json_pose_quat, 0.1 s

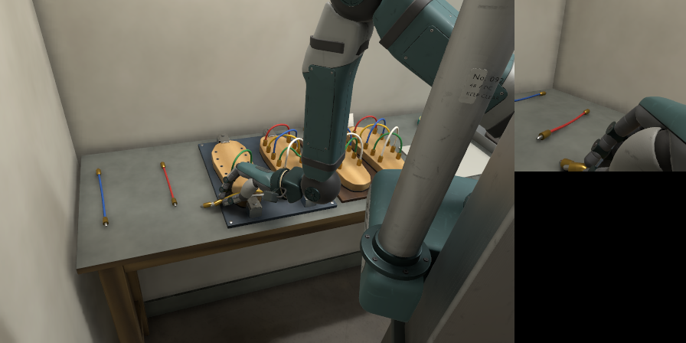R 182 489 26, -18 59 -79, 70 64 31, 0, tips 16 39 124, 21 54 125, 4 53 123. Base. Camera -436 279 612, 77 18 -61, 27 -96 6
{"arm": {"position": [0.182, 0.489, 0.026], "rotation": [0.201, -0.337, -0.884, -0.255], "gripper": 0.000, "thumb": [0.016, 0.039, 0.124], "index": [0.021, 0.054, 0.125], "middle": [0.004, 0.053, 0.123]}, "base": [0.000, 0.000, 0.000]}

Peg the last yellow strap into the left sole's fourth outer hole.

{"arm": {"position": [0.183, 0.487, 0.050], "rotation": [0.198, -0.341, -0.888, -0.237], "thumb": [0.016, 0.041, 0.124], "index": [0.021, 0.048, 0.123], "middle": [0.004, 0.051, 0.122]}}
